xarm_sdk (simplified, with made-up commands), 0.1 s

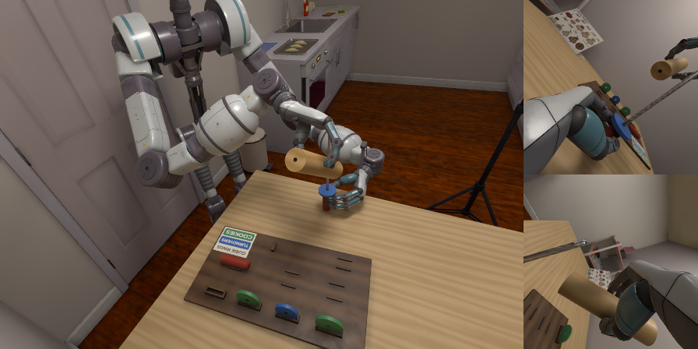R 780 1 333, 58 -45 -68, 79 49 36, 47, tips 22 24 153, 34 91 154, 9 91 154. L 702 138 69, -37 -92 -11, -93 37 0, 23, tips 22 -36 153, 30 -80 155, 7 -80 154. Base. Camera 1195 -381 773, -68 36 -64, 55 83 -11
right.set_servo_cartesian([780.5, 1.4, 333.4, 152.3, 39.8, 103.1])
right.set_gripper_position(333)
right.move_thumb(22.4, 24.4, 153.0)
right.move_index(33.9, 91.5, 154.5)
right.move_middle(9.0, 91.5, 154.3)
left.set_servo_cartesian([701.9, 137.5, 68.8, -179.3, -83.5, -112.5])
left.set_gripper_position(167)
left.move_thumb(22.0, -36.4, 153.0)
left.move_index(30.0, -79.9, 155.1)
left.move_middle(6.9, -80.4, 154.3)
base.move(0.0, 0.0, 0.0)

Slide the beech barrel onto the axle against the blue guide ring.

right.set_servo_cartesian([764.8, 17.7, 370.0, 148.9, 50.1, 109.2])
right.set_gripper_position(225)
right.move_thumb(24.4, 55.4, 145.0)
right.move_index(32.4, 76.1, 151.4)
right.move_middle(8.3, 77.2, 150.2)
left.set_servo_cartesian([701.2, 137.6, 67.3, -182.1, -83.4, -109.7])
left.set_gripper_position(59)
left.move_thumb(28.9, -73.4, 138.0)
left.move_index(29.3, -57.3, 146.8)
left.move_middle(7.4, -66.3, 149.7)
base.move(-0.1, -0.1, 0.0)
